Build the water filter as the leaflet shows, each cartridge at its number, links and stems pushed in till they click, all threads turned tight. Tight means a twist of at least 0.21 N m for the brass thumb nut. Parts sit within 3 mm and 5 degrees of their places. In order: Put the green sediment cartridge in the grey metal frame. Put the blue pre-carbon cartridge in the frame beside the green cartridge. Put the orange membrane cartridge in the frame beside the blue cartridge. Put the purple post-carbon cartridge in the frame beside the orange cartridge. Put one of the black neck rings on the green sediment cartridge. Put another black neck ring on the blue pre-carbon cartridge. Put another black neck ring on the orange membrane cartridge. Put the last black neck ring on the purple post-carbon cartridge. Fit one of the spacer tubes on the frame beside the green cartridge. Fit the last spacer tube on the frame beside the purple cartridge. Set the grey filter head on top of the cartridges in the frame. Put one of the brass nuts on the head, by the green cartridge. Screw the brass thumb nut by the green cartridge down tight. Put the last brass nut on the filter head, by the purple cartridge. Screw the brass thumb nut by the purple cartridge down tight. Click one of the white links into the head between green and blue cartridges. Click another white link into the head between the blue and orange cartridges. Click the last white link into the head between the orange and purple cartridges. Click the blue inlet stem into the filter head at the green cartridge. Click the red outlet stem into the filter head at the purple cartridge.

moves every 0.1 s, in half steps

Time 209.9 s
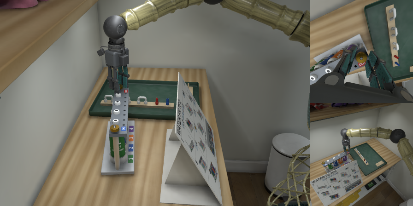C528 R466637544500600500557500582036e564558610

R500498500500396500500e497522513
R502498498500396500500
R500500498500396500500e496522509
R500498498500396500500
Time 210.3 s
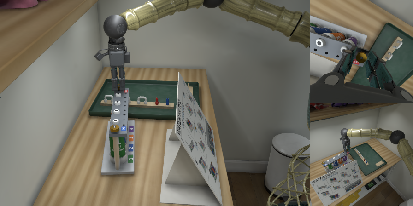C528 R466637544500600500482500598036e564563613

R500500500500396500500e498520509
R502498500500396500500
R502498500500396500500e498520509
R502498500500394500500
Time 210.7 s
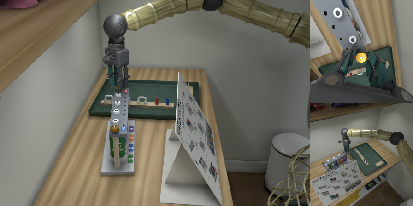C528 R466636544500600500418501557036e563566614

R500500500500394500500e497520507
R500498498500396500500
R500500498500396500500e497520505
R500500500500396500500
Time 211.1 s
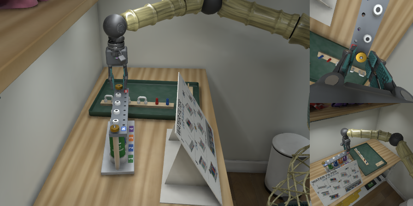C528 R466636544501600500402501483036e562570615

R500502500500396500500e496516503
R502498500500410500500
R502500498500430500464
R502500498500486500500e500504502
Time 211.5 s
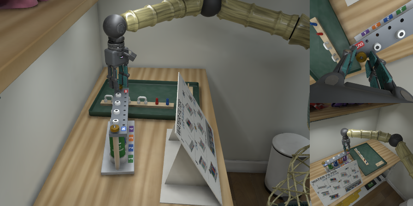C528 R466636544501600500433501425031e562572616

R500500500500544500500
R500500500500582500500e502492500
R500500500500600500500
R500500500500604500500e504484497
